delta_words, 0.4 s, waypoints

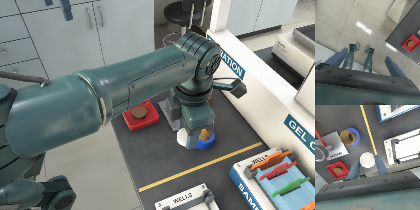R 62 440 325, 1 100 1, 27 1 -96, 42. L -280 316 668, 0 100 0, 67 0 -74, 110. Camera 554, 0 73 68, 100 1 0

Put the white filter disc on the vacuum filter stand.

R right 2 up 8 away 98 ccw 7 close 4 L right 0
